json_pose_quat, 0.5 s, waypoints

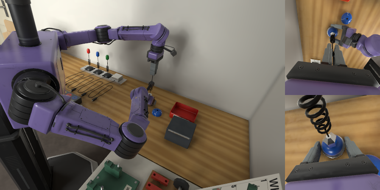R 580 50 19, 55 53 -64, 69 -72 0, 71. L 581 51 215, 0 0 -100, -76 -65 0, 10. Base. Camera 194 -675 627, 35 74 -57, 93 -35 11
{"right": {"position": [0.580, 0.050, 0.019], "rotation": [0.157, -0.840, -0.340, -0.392], "gripper": 0.071}, "left": {"position": [0.581, 0.051, 0.215], "rotation": [0.003, -0.909, 0.416, 0.000], "gripper": 0.010}, "base": [0.000, 0.000, 0.000]}

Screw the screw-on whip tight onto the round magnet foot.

{"right": {"rotation": [0.158, -0.841, -0.340, -0.391], "gripper": 0.061}, "left": {"position": [0.582, 0.051, 0.214], "rotation": [-0.002, -0.700, 0.714, 0.001], "gripper": 0.000}}
